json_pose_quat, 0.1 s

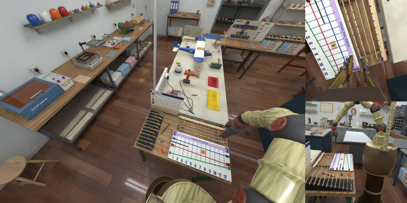R 634 -46 194, 0 0 -100, 100 0 0, 18. Base. Camera 42 235 1041, 51 36 -78, 58 -82 0
{"arm": {"position": [0.634, -0.046, 0.194], "rotation": [0.000, 0.706, 0.708, 0.001], "gripper": 0.018}, "base": [0.000, 0.000, 0.000]}

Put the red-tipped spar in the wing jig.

{"arm": {"position": [0.643, -0.046, 0.179], "rotation": [0.004, 0.648, 0.762, -0.001]}}
